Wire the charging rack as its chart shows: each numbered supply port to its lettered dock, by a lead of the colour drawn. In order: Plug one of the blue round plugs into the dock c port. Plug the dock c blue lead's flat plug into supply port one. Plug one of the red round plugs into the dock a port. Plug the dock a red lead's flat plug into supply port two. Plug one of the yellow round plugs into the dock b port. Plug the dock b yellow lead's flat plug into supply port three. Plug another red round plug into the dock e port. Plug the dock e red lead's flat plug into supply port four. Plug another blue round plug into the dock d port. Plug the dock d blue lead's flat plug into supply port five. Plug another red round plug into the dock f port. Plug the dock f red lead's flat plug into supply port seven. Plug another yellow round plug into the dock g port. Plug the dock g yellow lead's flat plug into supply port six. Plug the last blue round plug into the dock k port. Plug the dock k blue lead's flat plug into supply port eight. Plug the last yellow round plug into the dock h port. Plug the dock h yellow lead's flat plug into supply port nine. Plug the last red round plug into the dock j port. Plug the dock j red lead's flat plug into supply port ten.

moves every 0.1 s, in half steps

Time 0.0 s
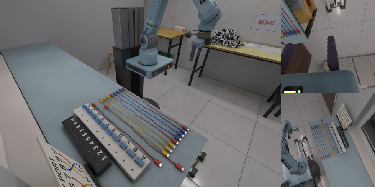C537 R587566425500600500570500571072e544471478

hold
B504500500
B513500500
B526500500
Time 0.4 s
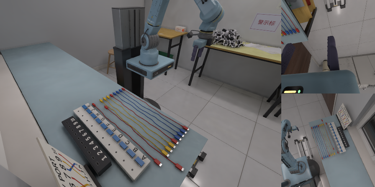C537 R590566422500600500570500571072e546471476

B537500500
B547501500
B555501500
B560500500
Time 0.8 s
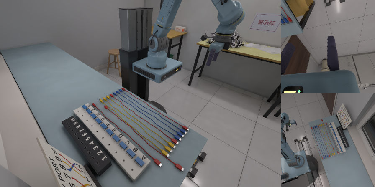C537 R606566407500600500570500571072e560471463

B560500500
B559501500
B554501500
B548500500
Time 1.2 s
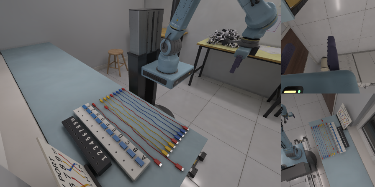C537 R624566389500600500570500571072e579471445

B538500500
B526501500
B513500500
hold
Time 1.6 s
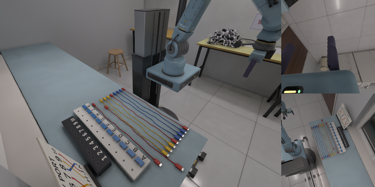C537 R631566382500600500570500572072e588471436

hold
hold
hold
hold
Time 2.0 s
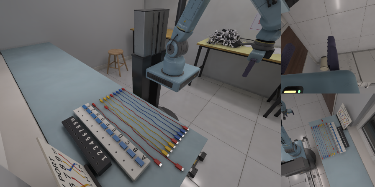C537 R630566383500600500570500571072e587471436

hold
hold
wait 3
Re497506503
R500498500
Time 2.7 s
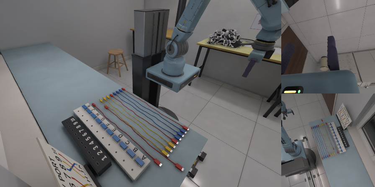C537 R631566383500600500570500571072e587471436

Re496512507
Re494516509
Re494518509
Re494518509
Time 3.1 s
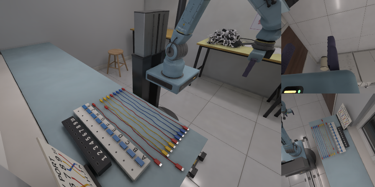C537 R631566383500600500570500571072e586474438

Re494520509
Re493522510
Re493526510
Re493528510
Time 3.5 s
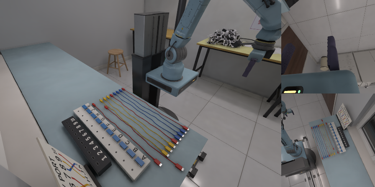C537 R631566383500600500570500571072e585479440

Re493530510
Re493532510
Re493534510
Re493536510
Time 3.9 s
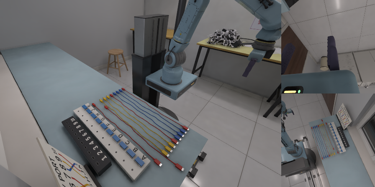C537 R631566383500600500570500571072e583486442

Re493538510
Re494538509
Re494538509
R501500499e496538507
